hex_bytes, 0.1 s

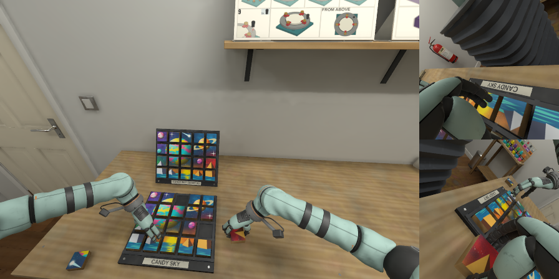R 95 589 266, 1 100 -1, -100 1 -4, 45, tips 13 8 105, 18 65 105, 3 66 106. L -222 589 272, 1 100 0, -83 0 56, 62, tips 13 -2 105, 18 -76 106, 4 -76 105. Base. Head 4 32. Camera 665, 0 56 83, 100 0 0

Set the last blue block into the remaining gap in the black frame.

7F48858007FA80B9D39F48008008008008008008008008008DA8A27FA7FA8088F03C1800800800800800800800800800800800800800800
